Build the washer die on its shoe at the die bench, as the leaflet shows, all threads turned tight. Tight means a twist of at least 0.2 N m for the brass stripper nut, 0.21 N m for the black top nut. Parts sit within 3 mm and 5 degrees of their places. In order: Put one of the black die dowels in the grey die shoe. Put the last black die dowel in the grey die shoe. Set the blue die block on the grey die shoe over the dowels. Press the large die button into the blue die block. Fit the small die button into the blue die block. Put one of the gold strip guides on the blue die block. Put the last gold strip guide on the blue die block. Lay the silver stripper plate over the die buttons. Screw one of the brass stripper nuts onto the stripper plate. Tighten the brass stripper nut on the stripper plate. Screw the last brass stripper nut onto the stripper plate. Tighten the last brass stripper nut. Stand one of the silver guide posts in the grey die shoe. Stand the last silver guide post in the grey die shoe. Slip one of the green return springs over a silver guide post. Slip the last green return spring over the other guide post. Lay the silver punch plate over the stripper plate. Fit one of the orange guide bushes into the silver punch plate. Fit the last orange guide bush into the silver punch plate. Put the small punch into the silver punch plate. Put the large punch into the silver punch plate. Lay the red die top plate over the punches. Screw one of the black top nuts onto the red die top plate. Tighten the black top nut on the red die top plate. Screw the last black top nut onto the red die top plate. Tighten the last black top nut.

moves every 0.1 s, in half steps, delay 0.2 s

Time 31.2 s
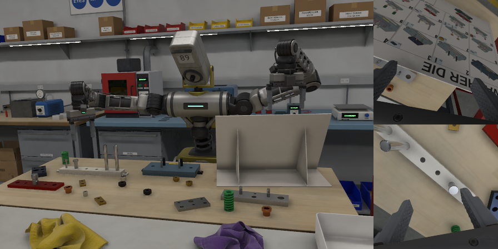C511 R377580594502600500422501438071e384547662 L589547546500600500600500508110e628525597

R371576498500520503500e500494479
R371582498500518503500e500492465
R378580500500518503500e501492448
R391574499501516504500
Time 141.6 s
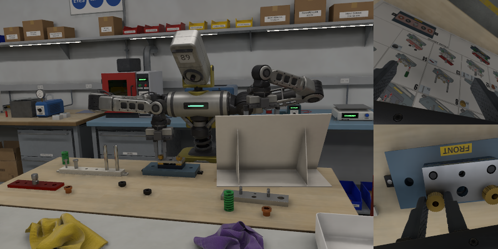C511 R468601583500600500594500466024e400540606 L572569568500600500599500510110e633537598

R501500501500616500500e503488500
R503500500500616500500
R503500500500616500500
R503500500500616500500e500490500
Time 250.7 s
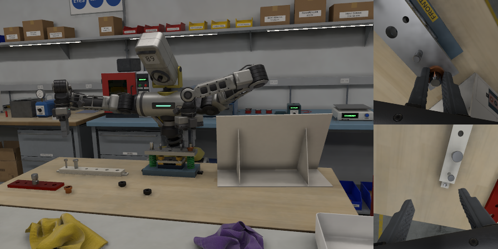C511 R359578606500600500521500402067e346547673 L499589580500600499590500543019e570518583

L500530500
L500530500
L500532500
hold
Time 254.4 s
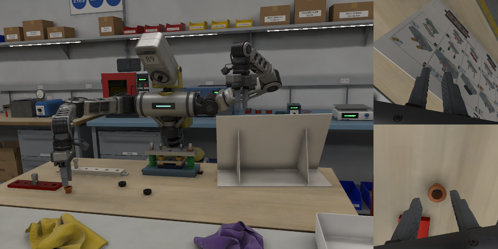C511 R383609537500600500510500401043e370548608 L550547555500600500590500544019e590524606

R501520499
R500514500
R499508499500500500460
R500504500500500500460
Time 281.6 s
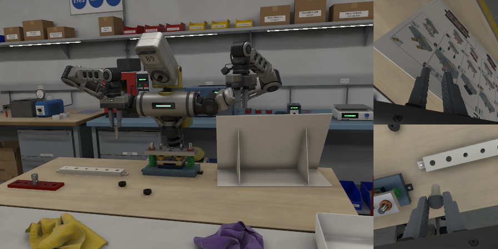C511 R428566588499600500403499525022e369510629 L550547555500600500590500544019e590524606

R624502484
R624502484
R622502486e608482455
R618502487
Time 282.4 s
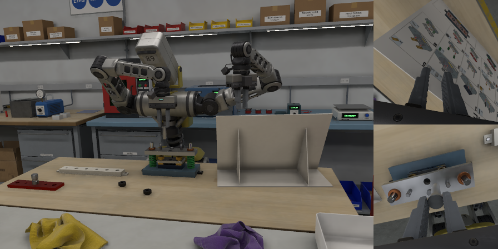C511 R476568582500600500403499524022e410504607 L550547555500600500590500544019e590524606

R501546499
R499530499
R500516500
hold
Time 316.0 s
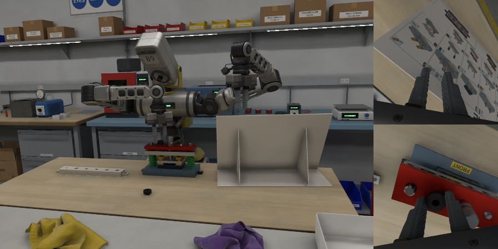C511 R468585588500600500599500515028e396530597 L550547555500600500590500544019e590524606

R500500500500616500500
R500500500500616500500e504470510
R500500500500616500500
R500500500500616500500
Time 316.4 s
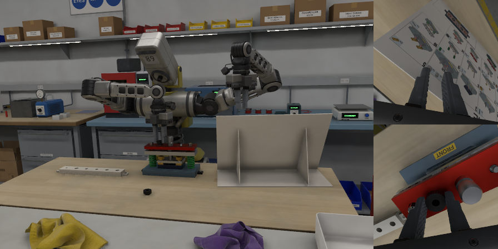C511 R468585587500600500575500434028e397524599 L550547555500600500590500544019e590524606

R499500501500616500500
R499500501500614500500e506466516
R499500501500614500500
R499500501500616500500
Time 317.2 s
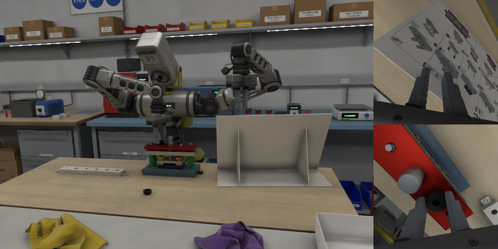C511 R468585587500600500421500438028e401510605 L550547555500600500590500544019e590524606

R499500501501614501500
R500500503501614501500
R500500503500616500500e530460533
R500500503500616500500
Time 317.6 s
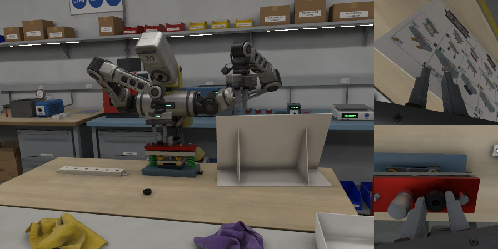C511 R468585587500600500402500521028e405502610 L550547555500600500590500544019e590524606

R500500503500616500500
R500500500500616500500
R500500500501614501500
R501500501501612501500
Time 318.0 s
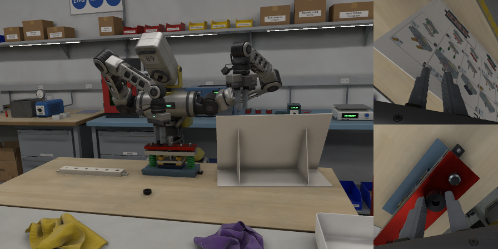C511 R468585587500600500454500589028e412494617 L550547555500600500590500544019e590524606

R501500501500596500500
R500500500500572500500
R500500500500540500500
R500500500500514500500
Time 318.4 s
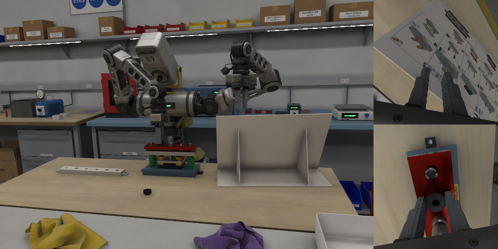C511 R468585587500600500529500596028e420489623 L550547555500600500590500544019e590524606

hold
hold
R500498500500470500510
R500498500500436500507
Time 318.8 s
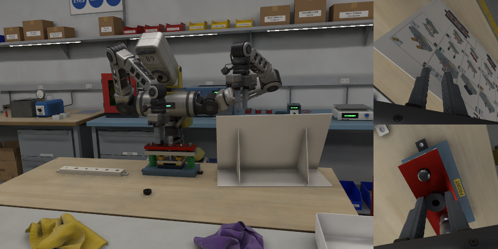C511 R468585587500600500541500591028e421489624 L550547555500600500590500544019e590524606

R500498500500410500500
R500500500500394500500
R500500500500386500500
R500500500500384500500
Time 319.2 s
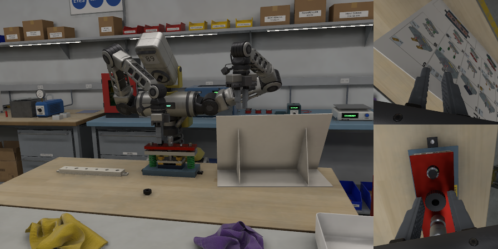C511 R468585588500600500489500599035e414493618 L550547555500600500590500544019e590524606

R500500500500384500500
R500500500500386500500
R500500500500386500500
R500500500500384500500
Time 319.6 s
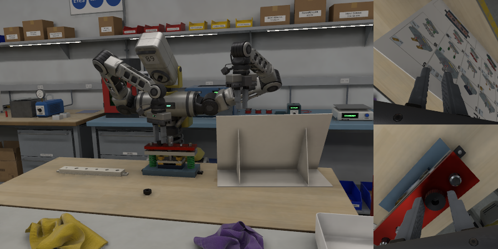C511 R468585588500600500416500555035e406501611 L550547555500600500590500544019e590524606

R500502500500384500500e481534476
R500500500500384500500
R500500500500384500500
R500502500500384500500
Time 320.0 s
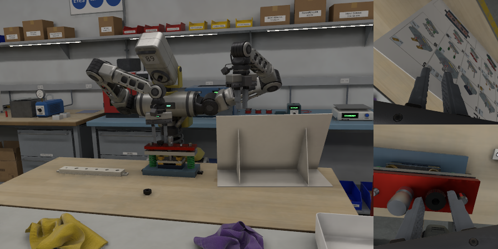C511 R468585587500600500404500471035e401509606 L550547555500600500590500544019e590524606

R500500500500384500500
R500500500500384500500e491528487
R500500500500384500500
R500500500500384500500
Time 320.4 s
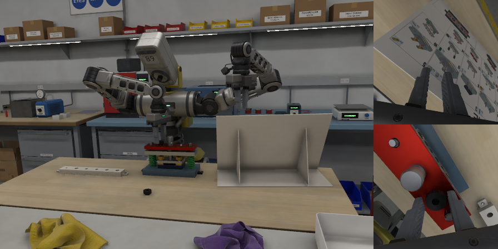C511 R468585587500600500462500407035e398517602 L550547555500600500590500544019e590524606

R500500500500384500500
R500502500500384500500
R500502500500384500500e496526490
R500500500500384500500
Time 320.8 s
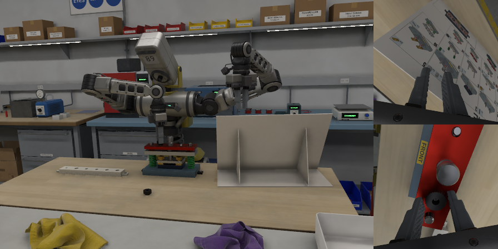C511 R468585587500600500547500412035e396524599 L550547555500600500590500544019e590524606

R501498501500384500500
R500500500501384501500
R500502500501384501500e502520493
R500500500500388500500
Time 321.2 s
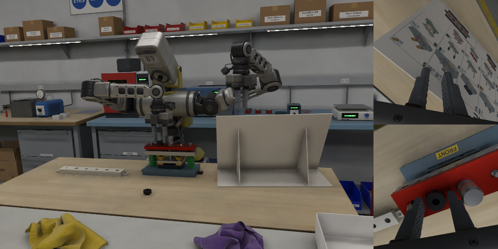C511 R468585588500600500598500481035e396530597 L550547555500600500590500544019e590524606

R500500500500404500500
R500500500500430500465
R500500500500488500500
R500500500500546500500
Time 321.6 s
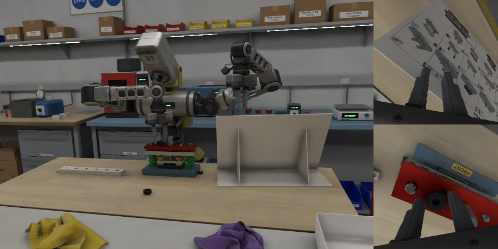C511 R468585587500600500584500554031e396534596 L550547555500600500590500544019e590524606

R500500500500586500500
R500500500500606500500e500472508
R500500500500614500500
R500500500500616500500
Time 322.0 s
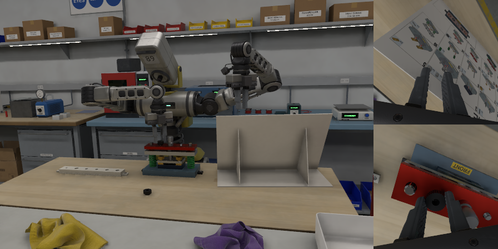C511 R468585587500600500598500518028e396530597 L550547555500600500590500544019e590524606

R500500500500616500500
R500500500500616500500
R500500500500614500500e505468512
R500500500500614500500
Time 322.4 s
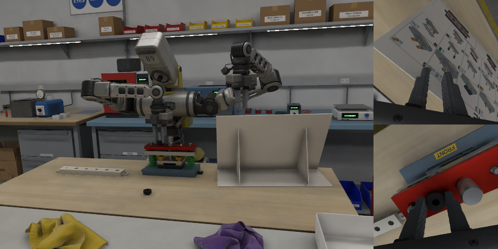C511 R468585587500600500577500436028e396525598 L550547555500600500590500544019e590524606

R500500500500616500500
R499500501500616500500
R499500501500616500500e509466516
R499500501501616501500
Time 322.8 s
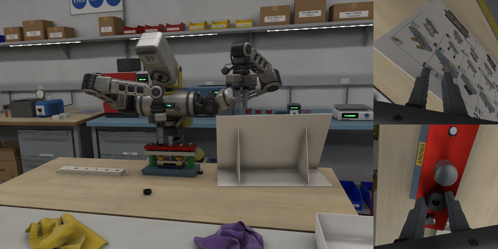C511 R468585587500600500500500400028e397519601 L550547555500600500590500544019e590524606

R499500501501616501500
R499500501500616500500
R499500501500616500500e516460521
R499500501500614500500
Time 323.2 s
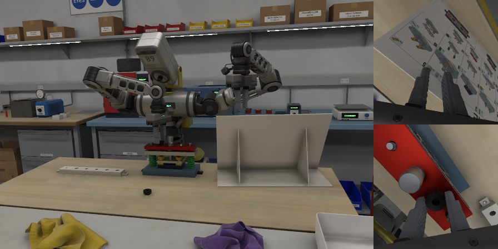C511 R468585587500600500423500436028e400511604 L550547555500600500590500544019e590524606

R499500501500614500500
R500500503500616500500
R500500503500616500500
R500500503500616500500e531462531
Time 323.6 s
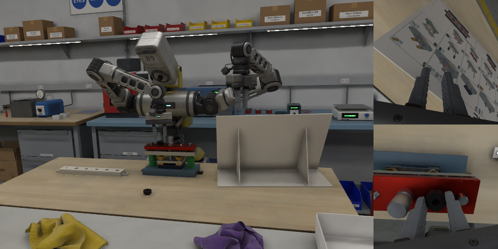C511 R468585587500600500402500518028e404503609 L550547555500600500590500544019e590524606

R500500500501616499500
R500500500500614500500
R501500501500614500500
R501500501500612500500
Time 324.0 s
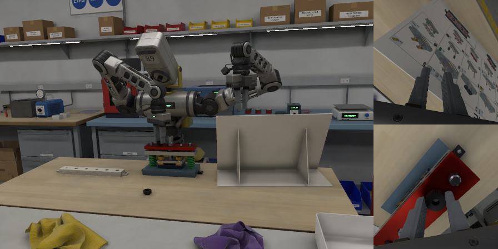C511 R468585587500600500452500588028e411495616 L550547555500600500590500544019e590524606

R500500500500596500500
R500500500500574500500
R500500500500542500500
hold
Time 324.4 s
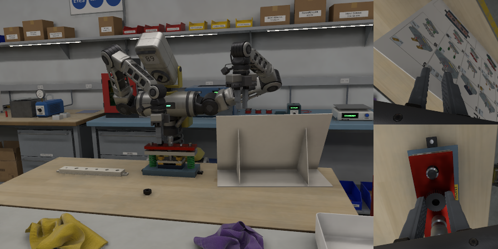C511 R468585587500600500526500596028e419490622 L550547555500600500590500544019e590524606

hold
R500498500500470500510
R500498500500438500507
R500498500500412500500
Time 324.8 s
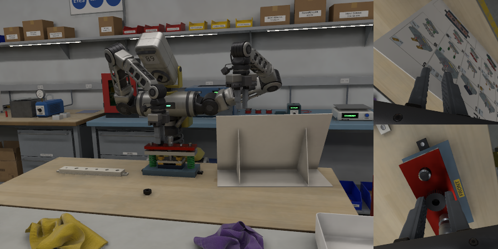C511 R468585587500600500535500594028e419490622 L550547555500600500590500544019e590524606

R500500500500394500500
R500500500500386500500
R500500500500386500500
R500500500500386500500
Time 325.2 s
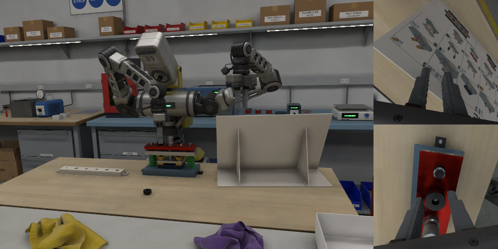C511 R468585588500600500466500594035e410496615 L550547555500600500590500544019e590524606

R500500500500386500500
R500500500500386500500
R500500500500386500500
R500500500500386500500e481532479
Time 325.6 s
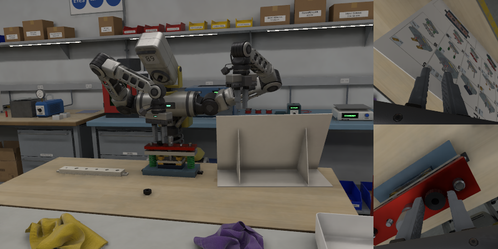C511 R468585588500600500406500534035e404504609 L550547555500600500590500544019e590524606

R500500500500386500500
R500500500500384500500
R500500500500384500500
R500500500500386500500e489530485
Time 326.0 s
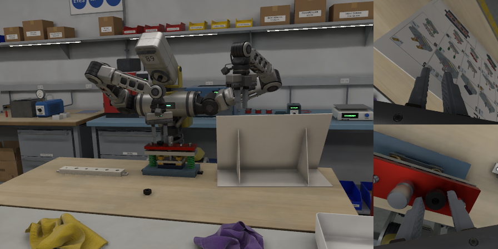C511 R468585588500600500413500450035e400512604 L550547555500600500590500544019e590524606

R500500500500386500500
R500500500500386500500
R500502500500386500500
R500502500500386500500e495526488
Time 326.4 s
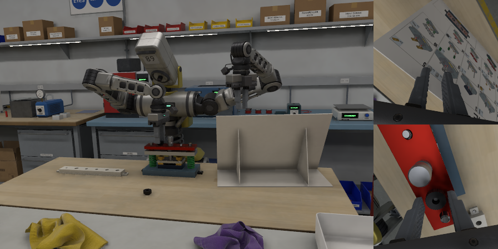C511 R468585587500600500482500402035e397519601 L550547555500600500590500544019e590524606

R500500500500384500500
R500500500500384500500
R500500500500388500500
R500500500500406500500
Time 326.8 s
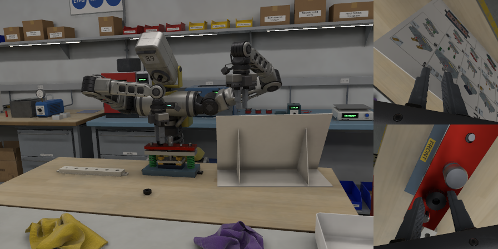C511 R468585587500600500564500423035e396526598 L550547555500600500590500544019e590524606

R500500500500428500465
R500500500501458501500
R500500500
hold
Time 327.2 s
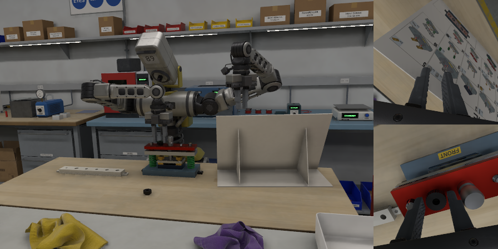C511 R468585587500600500597500477028e396530597 L550547555500600500590500544019e590524606

R500500500500500500500
Re500492503
hold
hold
